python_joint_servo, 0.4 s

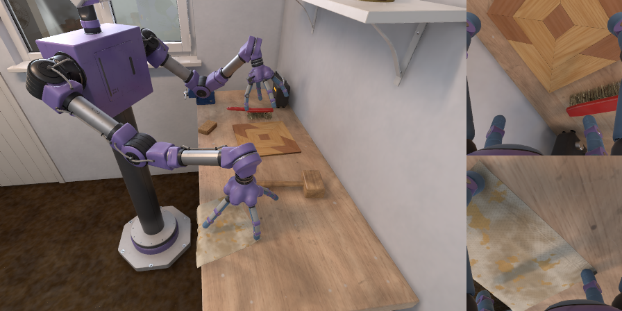R joints 48 -4 56 46 -132 93, 734 -219 16, 1 0 -100, 74 -68 0, 190, tips 0 -105 179, 145 0 157, 0 104 179, -146 0 157. L joints 33 28 103 97 -148 106, 645 379 189, 36 -10 -93, -78 -59 -23, 195, tips 0 110 179, 110 0 179, 0 -110 179, -110 0 179. Camera 906 -767 754, -28 73 -63, 93 37 1
right.servo_j([0.844, -0.063, 0.983, 0.797, -2.299, 1.621])
right.gripper.move(0.190)
right.move_thumb(0.000, -0.105, 0.179)
right.move_index(0.145, 0.000, 0.157)
right.move_middle(0.000, 0.104, 0.179)
right.move_ring(-0.146, 0.000, 0.157)
left.servo_j([0.578, 0.485, 1.798, 1.684, -2.591, 1.843])
left.gripper.move(0.195)
left.move_thumb(0.000, 0.110, 0.179)
left.move_index(0.110, 0.000, 0.179)
left.move_middle(0.000, -0.110, 0.179)
left.move_ring(-0.110, 0.000, 0.179)

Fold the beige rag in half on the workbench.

right.servo_j([0.842, -0.063, 0.985, 0.803, -2.307, 1.626])
right.gripper.move(0.195)
right.move_thumb(0.000, -0.107, 0.178)
right.move_middle(0.000, 0.109, 0.177)
right.move_ring(-0.145, 0.000, 0.158)
